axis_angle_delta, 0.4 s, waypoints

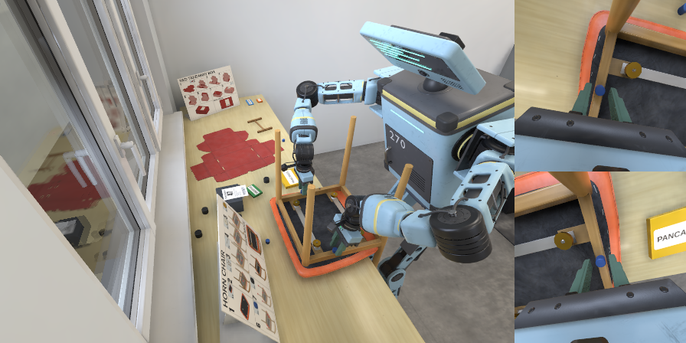R 437 -159 88, -1 0 -100, -1 -100 0, 32. L 435 170 88, 27 0 -96, 0 -100 0, 32. Base. Camera 807 709 945, -15 -77 -62, -97 24 -6

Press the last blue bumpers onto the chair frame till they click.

right position: 0.0 0.1 14.3; rotation: 0.54 -0.83 -0.13 0.1
left position: -1.5 -0.2 13.3; rotation: 0.07 1.00 -0.01 4.2
